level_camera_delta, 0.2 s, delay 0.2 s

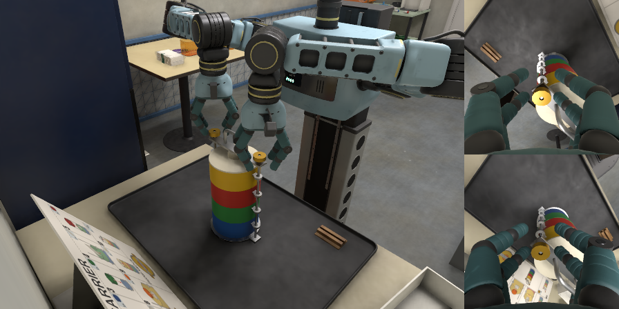R -42 370 693, 0 100 0, 100 0 5, 32, tips 18 -24 131, 19 24 131, -19 26 131, -19 -24 131. L 58 371 551, 0 100 0, -100 0 -5, 32, tips 18 24 131, 19 -24 131, -19 -25 131, -19 25 131. Base. Camera 629, 0 55 84, 100 0 0

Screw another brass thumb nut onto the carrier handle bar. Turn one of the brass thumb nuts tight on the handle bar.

R484500488500371500501t500500500i500501500m500499500r500499500 L516500511500370500501t500501500i500500500m500499500r500500500 B500500500
